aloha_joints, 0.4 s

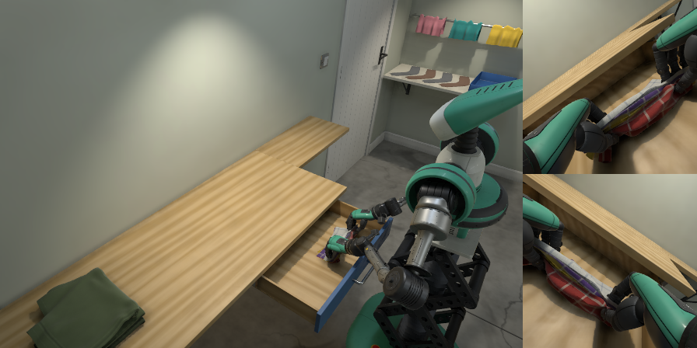R joints 16 32 -71 116 -22 -65 78, 337 18 771, 17 17 -97, 97 12 19, 1, tips 16 36 124, 20 53 126, 4 52 125, -13 48 122, -27 49 109. L joints -12 61 -39 124 -19 -37 78, 339 178 768, 20 -16 -97, -96 15 -22, 1, tips 16 -37 126, 23 -53 127, 4 -53 127, -12 -48 122, -27 -49 110. Torso joints 305. Base. Camera -80 1282 1924, 49 -67 -56, -80 -60 1
[-0.209, 1.058, -0.676, 2.170, -0.327, -0.641, 1.355, 0.01, 0.016, -0.037, 0.126, 0.023, -0.053, 0.127, 0.004, -0.053, 0.127, -0.012, -0.048, 0.122, -0.027, -0.049, 0.110, 0.287, 0.554, -1.243, 2.017, -0.376, -1.129, 1.359, 0.01, 0.016, 0.036, 0.124, 0.020, 0.053, 0.126, 0.004, 0.052, 0.125, -0.013, 0.048, 0.122, -0.027, 0.049, 0.109, 0.305, 0.000, 0.000, 0.000]

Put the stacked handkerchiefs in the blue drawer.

[-0.198, 1.072, -0.685, 2.181, -0.287, -0.654, 1.339, 0.00, 0.016, -0.040, 0.123, 0.022, -0.062, 0.127, 0.003, -0.064, 0.126, -0.013, -0.065, 0.124, -0.030, -0.064, 0.112, 0.289, 0.550, -1.242, 2.022, -0.354, -1.145, 1.344, 0.00, 0.016, 0.037, 0.122, 0.021, 0.060, 0.126, 0.004, 0.065, 0.126, -0.014, 0.065, 0.124, -0.030, 0.064, 0.111, 0.305, 0.000, 0.000, 0.000]
